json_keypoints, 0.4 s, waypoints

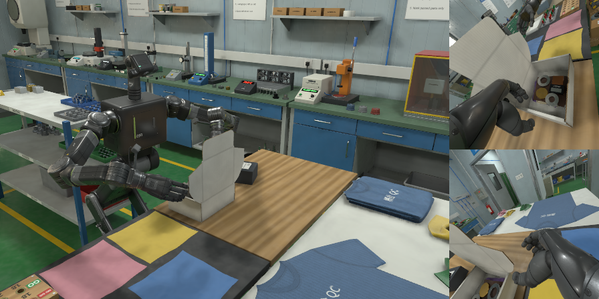R 591 -258 1038, -6 86 -50, 100 8 1, 58, tips 15 10 124, 21 83 126, 4 83 125, -13 84 121, -27 86 109. L 453 96 987, 6 -6 -100, -71 70 -8, 44, tips 15 -17 124, 24 -76 126, 6 -76 125, -10 -40 66, -22 -39 60. Base. Camera 1516 -1076 1659, -61 71 -36, 76 65 1
{"right": {"points": [597.9, -362.1, 1098.0, 551.9, -261.3, 1037.5, 630.0, -255.5, 1038.6], "thumb": [14.6, 9.8, 124.2], "index": [21.4, 83.0, 125.6], "middle": [4.3, 83.4, 125.0], "ring": [-12.9, 83.6, 121.4], "little": [-27.4, 85.7, 109.4]}, "left": {"points": [445.7, 103.7, 1106.4, 430.1, 118.9, 984.1, 475.4, 73.9, 989.5], "thumb": [15.1, -17.0, 124.4], "index": [24.1, -76.0, 125.8], "middle": [6.4, -76.1, 125.2], "ring": [-10.3, -39.9, 65.9], "little": [-21.8, -39.2, 59.5]}, "base": [0.0, 0.0, 0.000]}

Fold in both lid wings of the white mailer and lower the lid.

{"right": {"points": [602.1, -360.2, 1089.0, 555.7, -255.4, 1035.9, 634.1, -250.2, 1035.9], "thumb": [14.7, 9.3, 124.2], "index": [21.5, 82.9, 125.6], "middle": [3.5, 84.0, 125.5], "ring": [-12.8, 83.2, 121.4], "little": [-27.9, 85.7, 109.4]}, "left": {"points": [445.1, 103.7, 1106.5, 429.7, 118.9, 984.2, 474.8, 74.1, 989.6], "thumb": [14.9, -16.7, 124.5], "index": [24.1, -75.9, 125.8], "middle": [6.4, -76.2, 125.1], "ring": [-10.3, -39.9, 66.1], "little": [-21.1, -39.0, 59.5]}, "base": [0.0, -0.2, 0.001]}
